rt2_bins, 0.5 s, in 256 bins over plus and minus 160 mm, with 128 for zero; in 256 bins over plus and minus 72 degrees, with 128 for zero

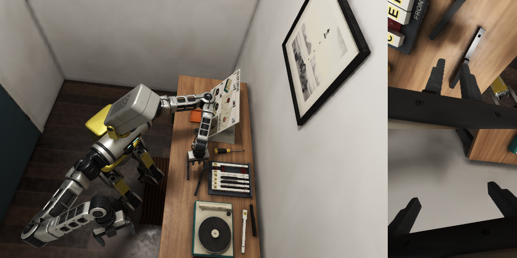R 357 -343 315, 40 -15 -91, 53 84 9, 110. L 379 201 104, 1 0 -100, -67 -74 -1, 25. Base. Camera 581 -343 1404, -23 47 -85, 80 59 11

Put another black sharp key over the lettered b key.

0 128 128 128 128 128 128 0 105 116 107 128 128 112 197 128 128 128
